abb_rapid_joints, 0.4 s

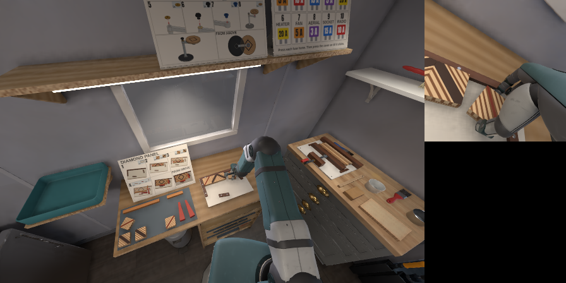R joints -16 65 98 -17 5, 601 169 42, -6 4 -100, 98 20 -5, 33, tips 16 13 124, 14 79 126, 6 45 62. Torso joints 838. Base. Camera 19 190 943, 69 15 -70, 21 -98 0
MoveAbsJ [-15.5,64.6,98.4,-17.3,5.1], vmax, fine, tool0;
g_MoveTo 33.4;
Set_thumb [16.2,13.4,124.5];
Set_index [14.4,78.6,125.5];
Set_middle [6.3,45.0,62.3];
Set_torso [837.9];
Set_base [0.0,0.0,0.0];

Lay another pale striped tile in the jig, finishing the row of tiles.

MoveAbsJ [-17.5,64.6,98.7,-17.8,-10.5], vmax, fine, tool0;
g_MoveTo 18.5;
Set_thumb [14.9,23.8,123.5];
Set_index [15.6,68.4,124.5];
Set_middle [6.3,45.0,62.2];
